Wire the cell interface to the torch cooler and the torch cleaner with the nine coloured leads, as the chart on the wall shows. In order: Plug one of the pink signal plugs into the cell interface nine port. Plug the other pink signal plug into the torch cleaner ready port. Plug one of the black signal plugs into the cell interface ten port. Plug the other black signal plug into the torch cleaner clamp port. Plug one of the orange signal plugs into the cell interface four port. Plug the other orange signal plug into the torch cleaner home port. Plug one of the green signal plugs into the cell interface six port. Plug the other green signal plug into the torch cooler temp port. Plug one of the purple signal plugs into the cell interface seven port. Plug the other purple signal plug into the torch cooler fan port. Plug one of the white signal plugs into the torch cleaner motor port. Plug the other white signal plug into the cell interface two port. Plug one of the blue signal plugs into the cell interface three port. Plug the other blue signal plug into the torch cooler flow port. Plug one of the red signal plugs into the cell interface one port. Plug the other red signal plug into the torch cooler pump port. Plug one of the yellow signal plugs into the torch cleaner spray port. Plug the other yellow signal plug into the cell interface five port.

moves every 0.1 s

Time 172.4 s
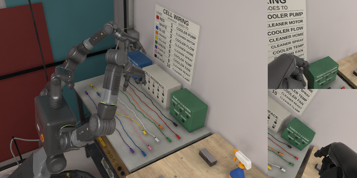C536 R502689516500600500587500549072t515488623i516605624m507544574r490540567l479539560e465705464 L504691598525574437404511474072t515512623i516395624m506456574r490460566l479461560e409710632

L495482468457509495500e493517528
L490478472454509498500e492519528
L487476480451508502500e491519527
L486473489447507506500e491520526
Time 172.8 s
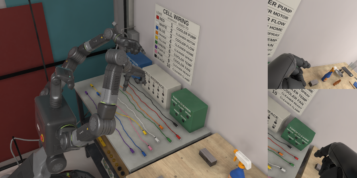C536 R502689516500600500587500549072t515488623i516605624m507544574r490540567l479539560e465705464 L502683586519533408402502481072t515512623i516395624m506456574r490460566l479461560e406716642

L486470500445505509500e488519525
L488467510444502511500e488516522
L490464520445500512500e487510517
L493463527446499513500
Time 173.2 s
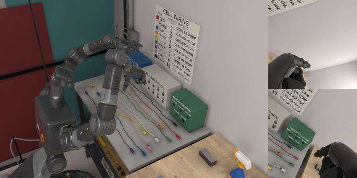C536 R502689516500600500587500549072t515488623i516605624m507544574r490540567l479539560e465705464 L497667588515459410403476494072t515512623i516395624m506456574r490460566l479461560e401722650

L495465533447497513500
L497470538447497514500
L497479544446496514500
L498491548445496514500
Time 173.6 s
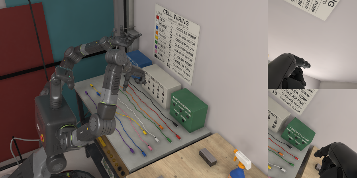C536 R502689516500600500587500549072t515488623i516605624m507544574r490540567l479539560e465705464 L497654604531415457409460514072t515512623i516395624m506456574r490460566l479461560e396721653

L497503550445496514500
L496515551445495514500e487497504
L494526550446494513500e485494503
L490535547447491512500e485494502
